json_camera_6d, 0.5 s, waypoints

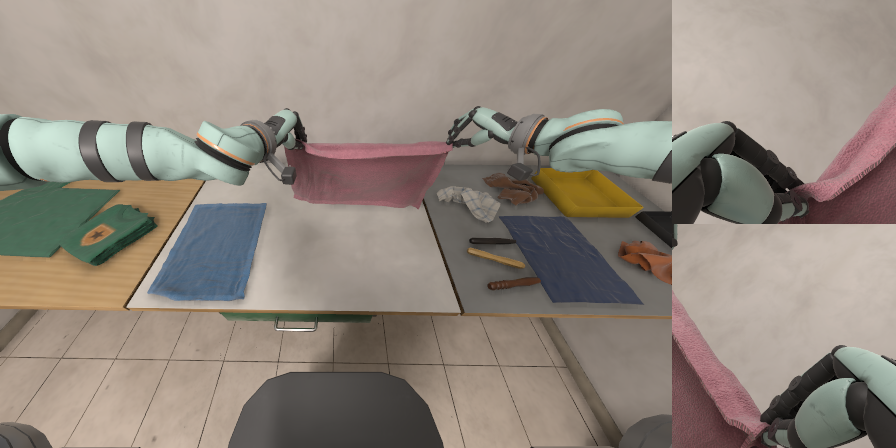R 250 -181 484, -38 11 92, -45 -89 -7, 0, tips 9 30 105, 17 38 104, 3 44 107. L -76 -176 479, 23 6 97, -27 96 1, 0, tips 12 -32 105, 18 -45 106, 3 -45 106. Base. Head 0 45. Camera 1436, 0 -66 -75
{"right": {"position": [0.250, -0.181, 0.484], "rotation": [-0.808, 0.442, -0.389, -0.450, -0.890, -0.075], "gripper": 0.000, "thumb": [0.009, 0.030, 0.105], "index": [0.017, 0.038, 0.104], "middle": [0.003, 0.044, 0.107]}, "left": {"position": [-0.076, -0.176, 0.479], "rotation": [0.934, 0.266, -0.239, -0.272, 0.962, 0.009], "gripper": 0.000, "thumb": [0.012, -0.032, 0.105], "index": [0.018, -0.045, 0.106], "middle": [0.003, -0.045, 0.106]}, "base": [0.000, 0.000, 0.000], "head": [-0.001, 0.787]}

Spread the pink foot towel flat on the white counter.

{"right": {"position": [0.251, -0.181, 0.484], "rotation": [-0.808, 0.442, -0.390, -0.450, -0.890, -0.076], "gripper": 0.000, "thumb": [0.019, 0.074, 0.078], "index": [0.015, 0.015, 0.089], "middle": [0.005, 0.026, 0.096]}, "left": {"position": [-0.076, -0.176, 0.479], "rotation": [0.934, 0.265, -0.238, -0.271, 0.962, 0.009], "gripper": 0.000, "thumb": [0.019, -0.073, 0.078], "index": [0.015, -0.015, 0.089], "middle": [0.004, -0.030, 0.097]}, "base": [0.000, 0.000, 0.000], "head": [-0.002, 0.788]}
